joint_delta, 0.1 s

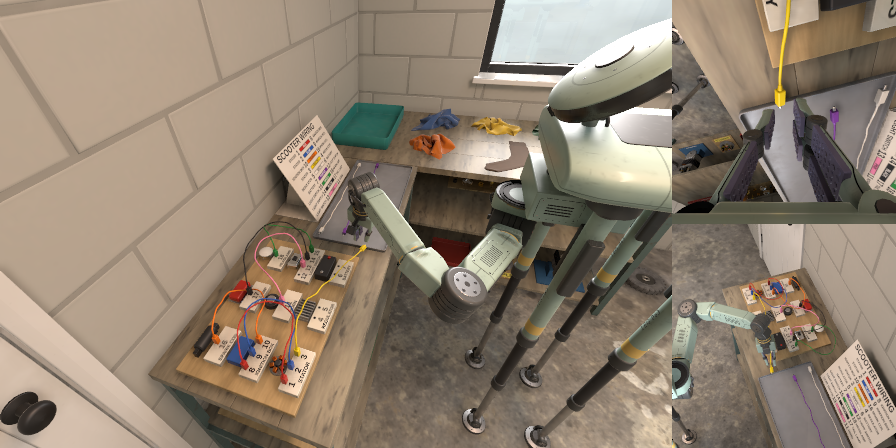R joints -73 95 74 117 71 88 -123, 651 42 91, 8 -26 -96, 97 -21 14, 21. Torso joints 586. Base. Camera 439 808 812, 28 -71 -64, -94 -33 -5

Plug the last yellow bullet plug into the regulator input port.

R522508517473487519500502 B500500500
